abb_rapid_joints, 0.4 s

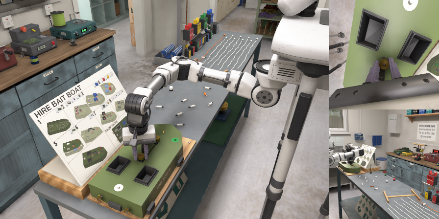R joints -1 97 -86 95 -82 93 -28, 589 404 101, 0 0 -100, 82 57 0, 27. Torso joints 630. Base. Camera 164 1028 790, 39 -74 -55, -89 -45 -2
MoveAbsJ [-1.3,97.3,-86.0,94.8,-82.3,93.4,-27.8], vmax, fine, tool0;
g_MoveTo 26.7;
Set_torso [629.9];
Set_base [0.0,0.0,0.0];

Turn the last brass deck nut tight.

MoveAbsJ [-1.1,98.9,-87.5,94.4,-80.8,91.7,24.2], vmax, fine, tool0;
g_MoveTo 23.7;
Set_base [0.0,-0.1,0.0];
